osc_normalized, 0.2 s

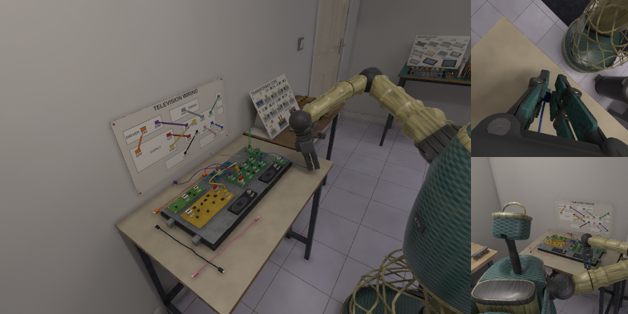R 456 -377 62, -33 0 -94, 0 100 0, 13. Base. Camera 584 549 718, 20 -81 -55, -98 -20 -7

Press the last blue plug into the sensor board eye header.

[0.155, -0.067, 0.265, -0.006, -0.145, -0.112, 0.94, 0.000, 0.000, 0.000]
